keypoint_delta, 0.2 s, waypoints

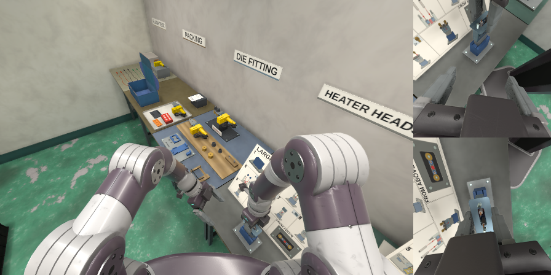R 175 688 242, 4 100 -8, -83 -1 -56, 35. L 36 677 292, 63 72 -30, -43 0 -90, 94. Base. Camera 828, 0 69 73, 100 0 0

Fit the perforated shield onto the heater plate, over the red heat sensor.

R500500500509500506492499494 L500500500 B500500500
